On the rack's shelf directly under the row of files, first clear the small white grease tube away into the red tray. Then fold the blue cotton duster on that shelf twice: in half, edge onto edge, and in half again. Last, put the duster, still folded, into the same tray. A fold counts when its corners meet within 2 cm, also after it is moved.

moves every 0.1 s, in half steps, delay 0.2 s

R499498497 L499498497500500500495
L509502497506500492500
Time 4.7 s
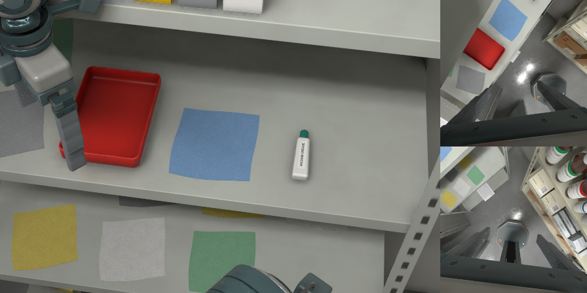C552 R504685303500600500559500419128e557622237 L443696409500600500559500420128e363623378

L527510499514500478490
L548520500525500459500
L570528503534498441489
L586530504543498428500
L598530504547498418500
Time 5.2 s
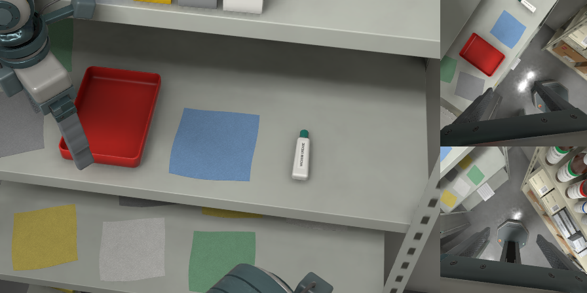C552 R504685303500600500559500420128e557622237 L447698410513599508559499420103e359626378

L603526501548500417488
L599520496546502420500
L592514496544502426500
L584510496543500428489
L579510497543498428500e505736448
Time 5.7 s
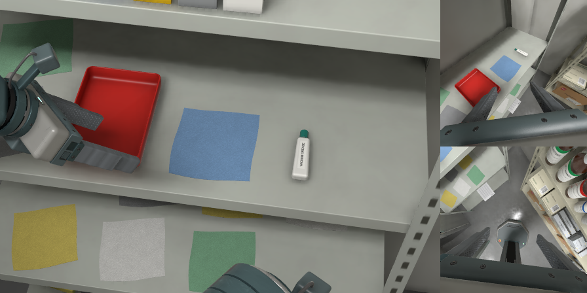C552 R503685303500600500559500419128e557622237 L465705411559573535558493419090e343663379

L577510496543498428489e517728434
L573510495544498426500e530720419
L572510492544498426500e548722402
L570514491543496430492e574724388
L575520495538492439500e611718382
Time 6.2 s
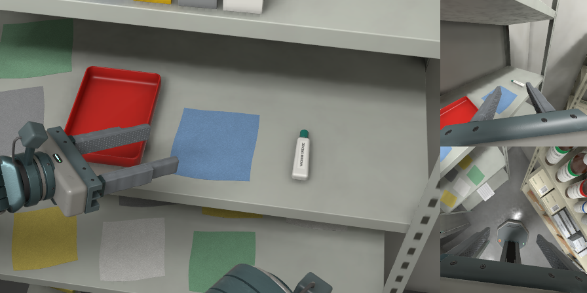C552 R504685303500600500559500419128e557622237 L481707412583525551554489417068e344708370

L584530503529484452500e645698385
L597542521507470478500e677654420
L606554539484456506500e709608456
L612560552464446529500e745568484
L614568556453440543500
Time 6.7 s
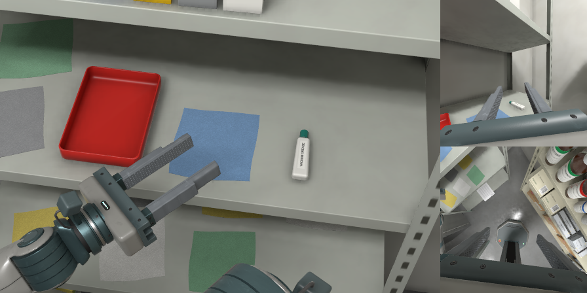C552 R504685303500600500559500419128e557622237 L497713414578487561559486421060e364748349

L616572557444438549500
L613572553441436552500
L606564546444440549500
L594556536449444545500
L572542526457454536500
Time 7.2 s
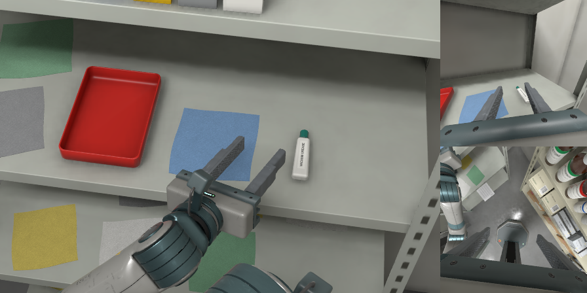C552 R504685303500600500559500419128e557622238 L520727427545529584589486457060e416756347

L553532518467464528500
L530520513478476519500
hold
hold
hold
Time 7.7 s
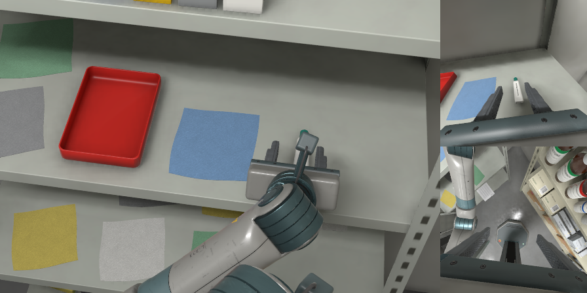C552 R504685303500600500559500419128e557622238 L533735432514556582599499484060e454739347

L498498499
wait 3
L498496496
L496494495
Le500494507
hold
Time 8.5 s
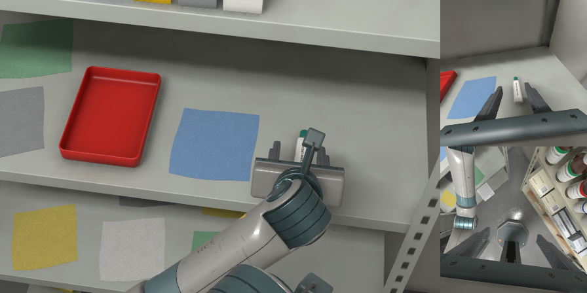C552 R504685303500600500559500419128e557622237 L533736432512557581599500485060e457737347

hold
hold
L504508508
L510520518499502502500
L513532530
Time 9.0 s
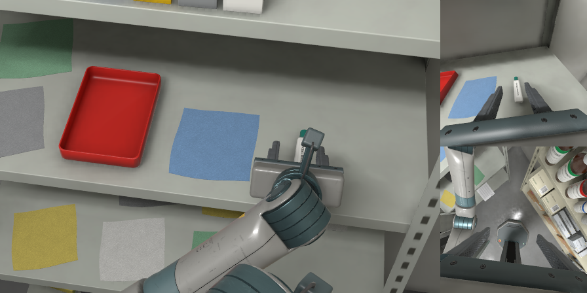C552 R504685303500600500559500419128e557622238 L533735432512557581599500486060e456737348

L516538534500502500497
L514538533500502500500
L511534527500502500494
L507528522
L503524517
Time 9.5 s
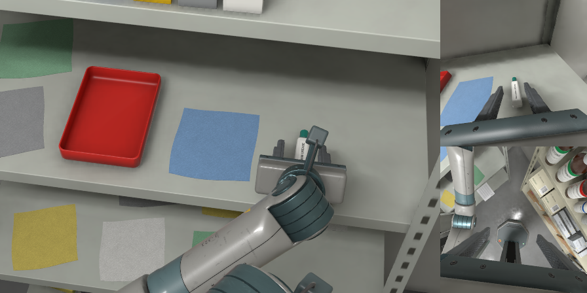C552 R504685303500600500559500419128e557622238 L536741438512558581599501485057e457735349

L501516510
hold
hold
L498498499500500500466
hold
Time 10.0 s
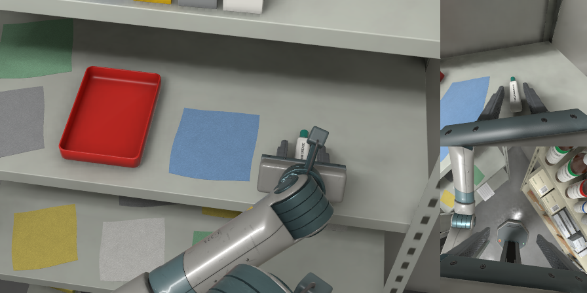C552 R504685303500600500559500419128e557622238 L537746441513558581599501484051e457735349

hold
hold
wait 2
L499474497500500500490
L497450498
L487428501501496498500
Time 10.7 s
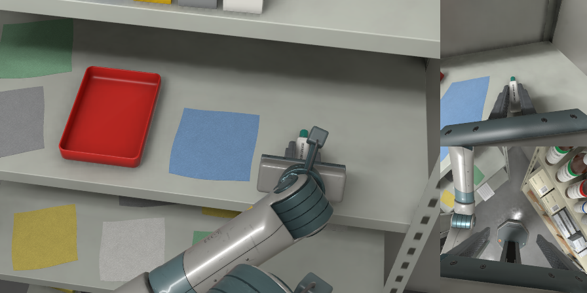C552 R504685303500600500559500419128e557622238 L537746442513558581599501484024e457735349

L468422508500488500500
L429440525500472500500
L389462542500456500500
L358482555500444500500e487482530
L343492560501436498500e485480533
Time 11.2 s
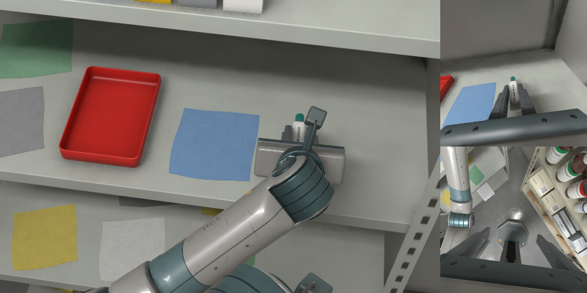C552 R504685303500600500559500419128e557622238 L534737442510558581599500487024e458731352

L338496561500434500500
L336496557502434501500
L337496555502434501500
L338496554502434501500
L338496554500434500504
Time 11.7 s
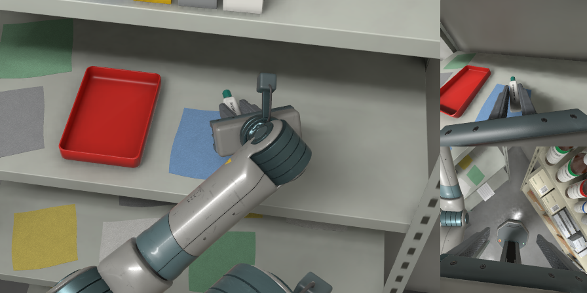C552 R504685303500600500559500419128e557622237 L503734455476558578596500530023e455728358

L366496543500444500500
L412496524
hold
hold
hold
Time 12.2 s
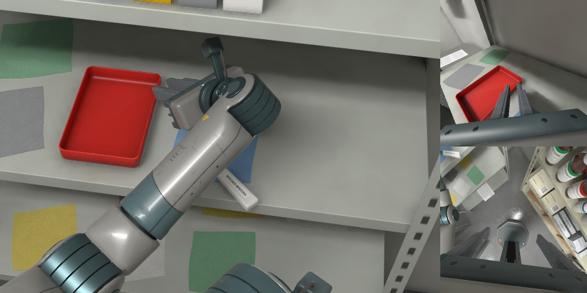C552 R503685304500600500559500419128e557622237 L475734465447558562576500564018e452720366

hold
L510498481500500500504
L527498463500502500511
L546498437
L560498420500504500508
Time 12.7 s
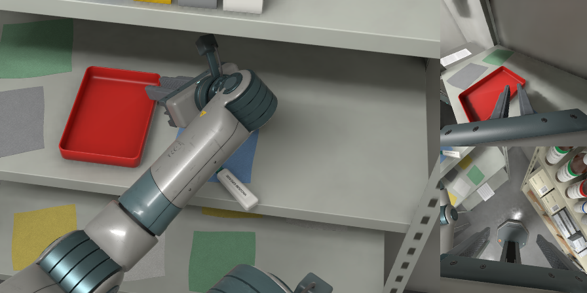C552 R504685303500600500559500419128e557622237 L474734465446558561575500566022e452720366

L574500403
L582500394502504501509e562522431
L588500385e580520407
L590500382500504500508e593518389
L588500381e596508379
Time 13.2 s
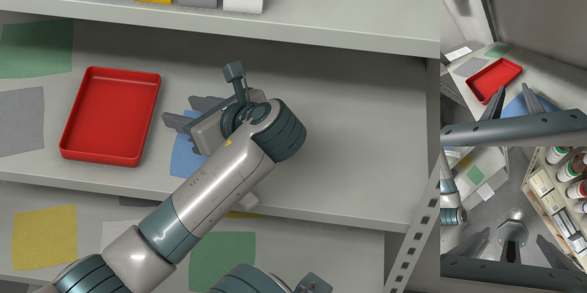C552 R504685303500600500559500419128e557622237 L486734450447558562576500565046e458724358

L586500384500504500505e593500377
L577500395e575492396
L567500410502502501503
L551498430502502501500
L537500448
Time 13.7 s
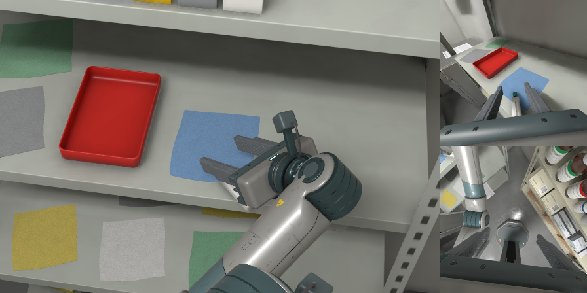C552 R504685303500600500559500419128e557622238 L503735428449558564578500562059e476727335

L522498467
hold
L503498492
hold
hold
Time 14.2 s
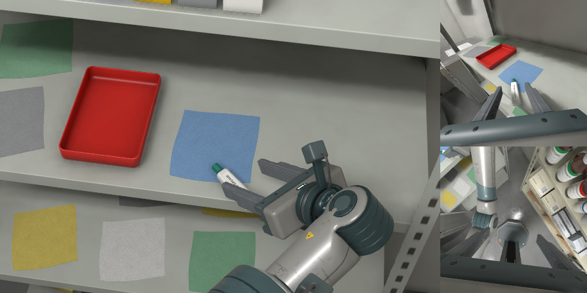C552 R504685303500600500559500419128e557622238 L511735418450557565579500562062e480727328

L492516509
L482534520500500500496
L475546527
L474548528497500501494
L478544526
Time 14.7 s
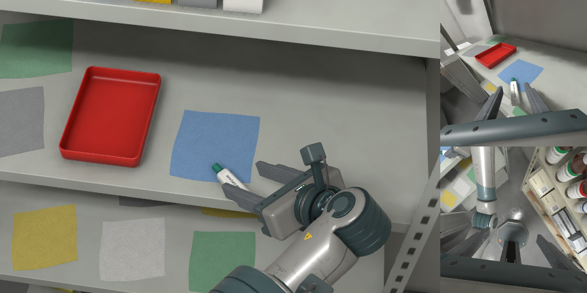C552 R504685303500600500559500419128e557622237 L510738420449557565579500562058e480727328

L481536521
L488524511
hold
hold
L498500499500502500464
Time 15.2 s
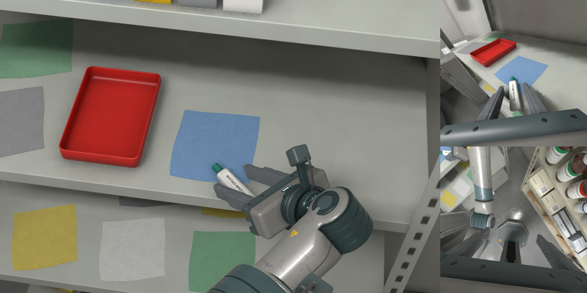C552 R504685303500600500559500419128e557622237 L506746424449558564579501562052e476730330

L498498499
hold
hold
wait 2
L497474498501500498490
L496452499
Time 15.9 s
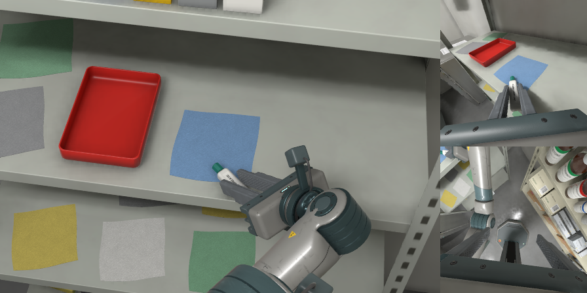C552 R504685303500600500559500419128e557622238 L506746424450558564579501561024e476731330

L488430507501498498500
L473424518500494500500
L443440546502488501500
L414464573502482501500
L393484593502480501500
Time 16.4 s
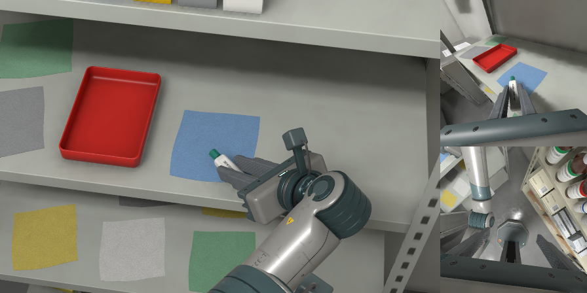C552 R504685303500600500559500419128e557622238 L504736426449558564578500562024e477729332

L384492603500478500500
L380496605500478500500
L379496607501478498500
L380496605503478499500
L379496604503478499500
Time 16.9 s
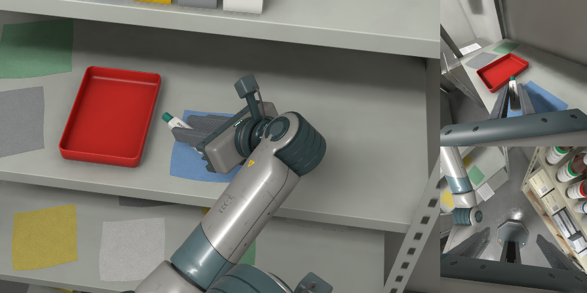C552 R504685303500600500559500419128e557622237 L484734445440557556569501573024e471724345

L382496602501478498500
L388498597501480498500
L408506578501482498500
L429520556501488498500
L457536532
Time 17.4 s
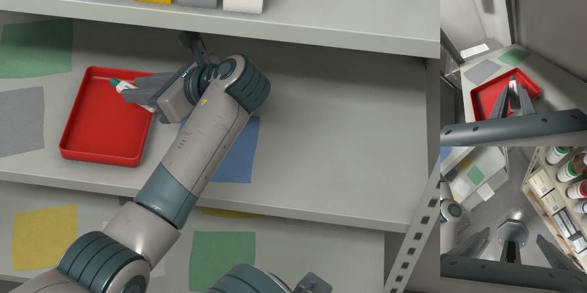C552 R504685303500600500559500419128e557622237 L461734466432557547557500582024e461714362

L478550515
L491550503
L497542498500500500519
L498526496
hold
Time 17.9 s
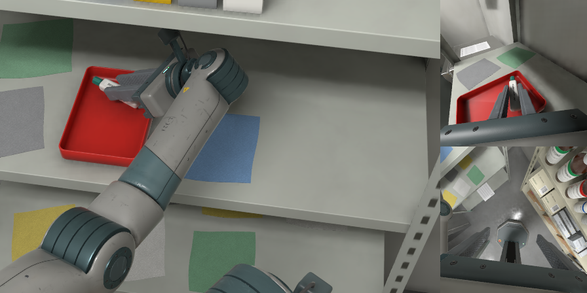C552 R504685303500600500559500419128e557622237 L454742472431557544553499585024e457709369

hold
hold
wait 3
L498496492
hold
hold
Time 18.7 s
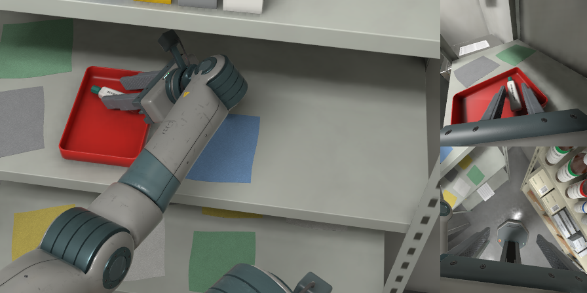C552 R504685303500600500559500419128e557622237 L454745472431557544553499585043e456710369

hold
hold
L499476494
L502456494
L511436491498504499500
L525432483496512499507
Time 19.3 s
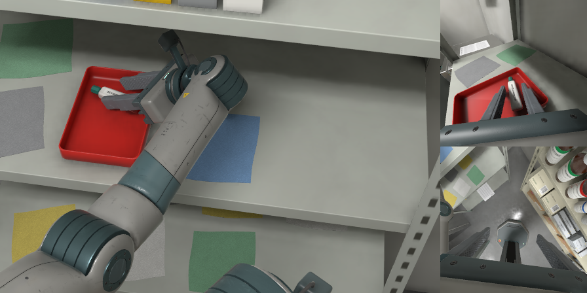C552 R504685303500600500559500419128e557622237 L454744472431557544553499585043e456710369

L556450465492528497500
L591472450490544493505
L617490436487556491500
L628496429486560488506
L629500427483562489500
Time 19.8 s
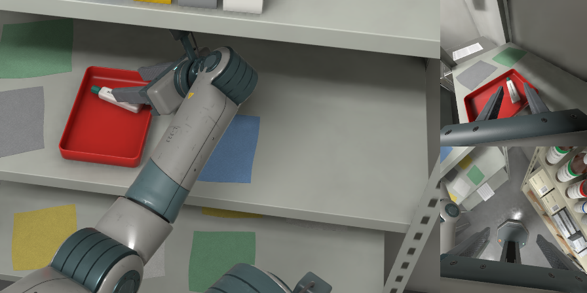C552 R504685303500600500559500419128e557622237 L461735468438560550563501578055e459714364

L627500428485560490503
L615500434487554491500
L602500443489548491500
L580498455491538492500
L559498465493528493500
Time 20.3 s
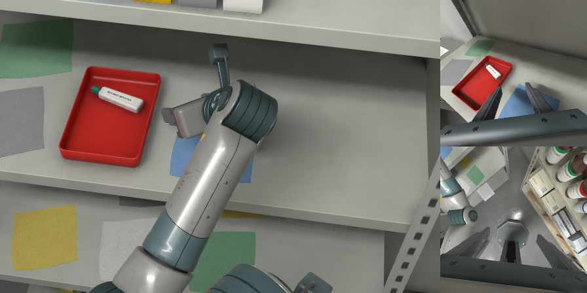C552 R504685303500600500559500419128e557622238 L489735454468571563590502543064e466726350

L536498478
L518498488497508498503
hold
hold
hold
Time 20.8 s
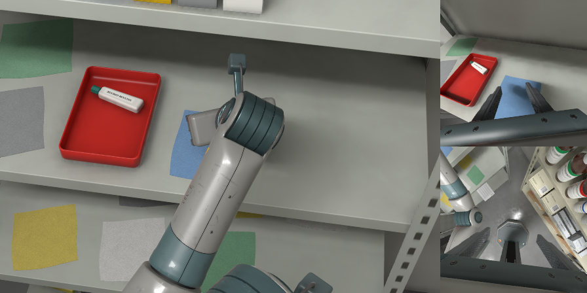C552 R504685303500600500559500419128e557622238 L498736449481574564596500528067e468728345

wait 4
L498498499
hold
hold
L497520498
L496542495
L496556495
L496556495
L498548496
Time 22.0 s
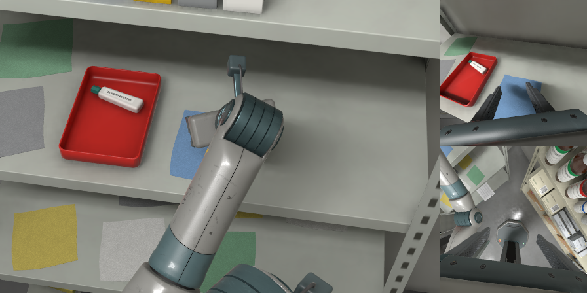C552 R504685303500600500559500419128e557622238 L498738449481574564596500528067e468729344

L498538496
L498524496
hold
L499504497500500500497
L499504497
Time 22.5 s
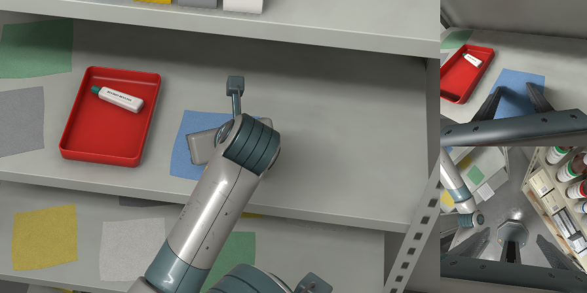C552 R504685303500600500559500419128e557622238 L498747449481574564596500528067e465733342

hold
hold
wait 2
L486504481
L474506464498502499500
L461506446498504499503
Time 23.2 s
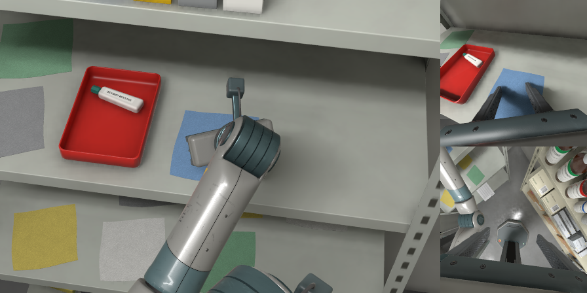C552 R504685303500600500559500419128e557622238 L498747448481574565596500528064e465733342

L455506437498504499503
L456506440
L464506450497502501497
L474506466
hold
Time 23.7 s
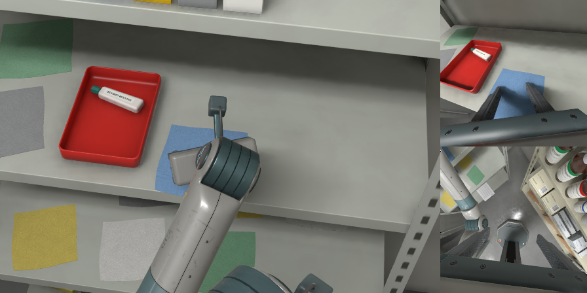C552 R504685303500600500559500419128e557622238 L491747439483574565597500526063e462741335

hold
hold
hold
L498484496500498500503
L498462496500500500500
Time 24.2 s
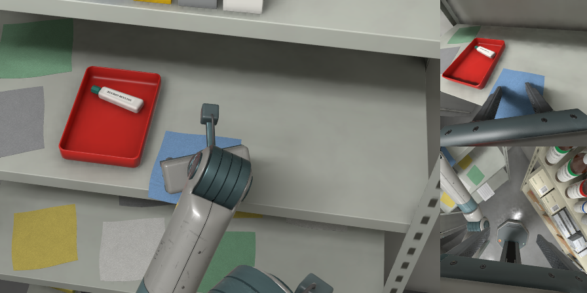C552 R504685303500600500559500419128e557622238 L489747436483574565597500526063e461744333

L500446493501506506497e507484519
L500442486503516517494
L503460471506532535500
L506480458511550553496
L511498447514562566500
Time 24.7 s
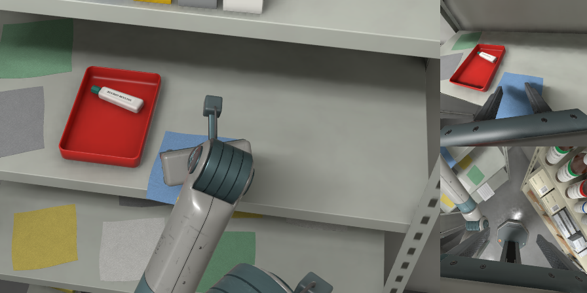C552 R504685303500600500559500419128e557622238 L489741435482572567598504521060e461742335

L514504442515570575496
L516506439516572578500
L519508438515574579495
L519510438515574579500e402546507
L522510438515576579496
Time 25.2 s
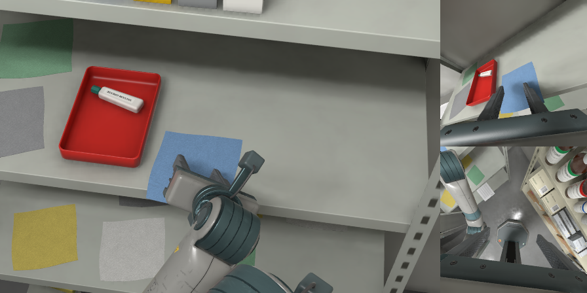C552 R504685303500600500559500419128e557622237 L492740425484557580586548483047e450752332

L520512437515574579500
L523512436514574576500
L520512441513566571500
L518510447511560563496
L514508457510546550500
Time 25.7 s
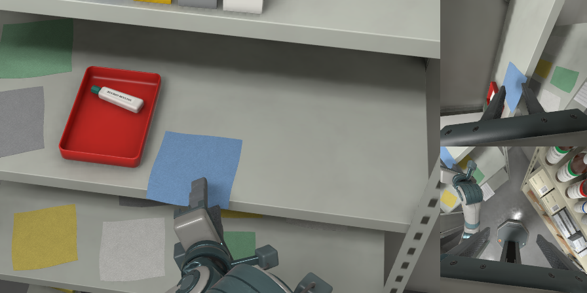C552 R504685303500600500559500419128e557622237 L496742413500544590533585458043e430760334

L512506467507536536500
L507504478505522522500
hold
hold
hold
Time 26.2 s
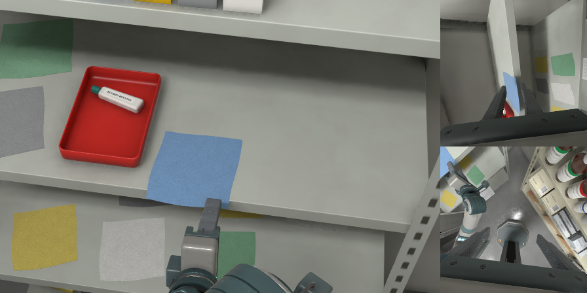C552 R504685303500600500559500419128e557622237 L499744406513541590495591459039e418761338

hold
L501506510518498498500
L503516521538498494500
L503526531550498493500
L507526533553500492500
L507518533542502494500
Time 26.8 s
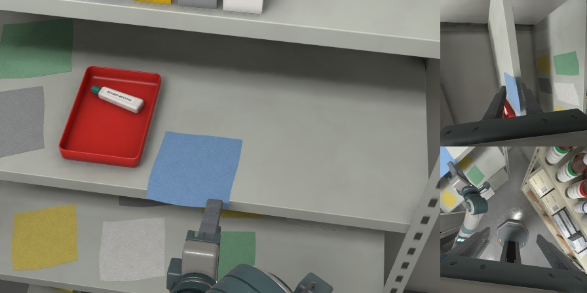C552 R504685303500600500559500419128e557622238 L499745407513534593495594466039e415761338

L508512532528502497500
L505504532516502498500
L503500531507502500460
L503498521
hold
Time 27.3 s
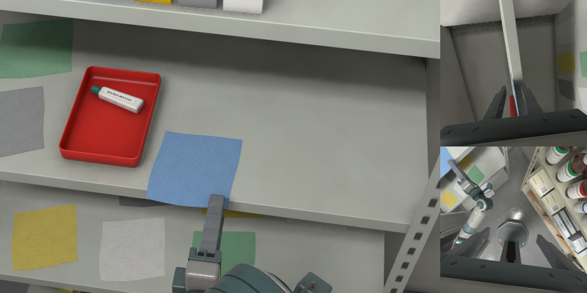C552 R504685303500600500559500419128e557622238 L500749414513509599499600491039e409762338

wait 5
L501498498
hold
hold
hold
L498494496499498483500e503500499
